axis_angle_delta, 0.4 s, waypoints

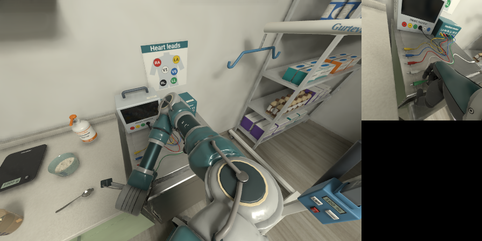R 369 -128 877, 23 10 -97, 39 -92 0, 18, tips 17 24 106, 17 70 108, 7 43 74, -10 40 66, -21 39 60. Base. Head -53 44. Camera 102 -68 1472, 43 -57 -70, -80 -60 0

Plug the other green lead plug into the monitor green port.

position: 1.1 -0.8 -3.1; rotation: 0.03 0.06 1.00 2.0; gripper: 1.2; thumb: 0.0 0.3 0.0; index: 0.1 -0.8 0.0; middle: 0.0 0.0 0.0; ring: 0.0 0.0 -0.1; little: 0.0 0.0 0.0
base: 0.0 0.0 0.0
